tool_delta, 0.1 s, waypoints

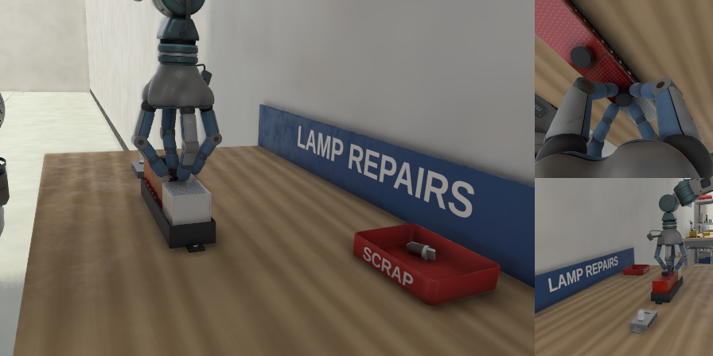R -135 180 702, 0 100 0, 47 0 -88, 34, tips 0 -27 157, 26 0 157, 0 27 157, -27 0 157. Base. Camera 1130, 1 27 96, 100 -5 0

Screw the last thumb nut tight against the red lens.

R500501500500500440501t500500500i500500500m500500500r500500500 B500500500
